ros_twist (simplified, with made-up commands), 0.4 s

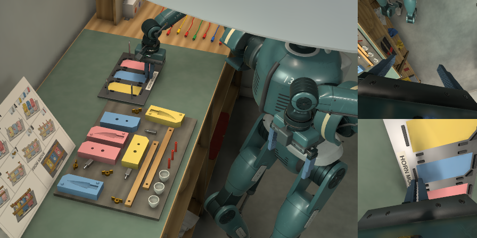R 189 -578 23, 3 -3 -100, 64 -76 4, 6. L 325 260 345, 0 0 -100, 0 100 0, 110. Base. Camera 1148 871 1336, -46 -59 -66, -81 58 4

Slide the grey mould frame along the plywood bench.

right_twist: {linear: {x: -0.004, y: 0.004, z: 0.000}, angular: {x: 0.00, y: 0.00, z: 0.00}}
right_gripper: {position: 0.000}
left_twist: {linear: {x: 0.000, y: 0.000, z: 0.000}, angular: {x: 0.00, y: 0.00, z: 0.00}}
left_gripper: {position: 0.110}
cmd_vel: {linear: {x: 0.000, y: 0.001}, angular: {z: 0.001}}
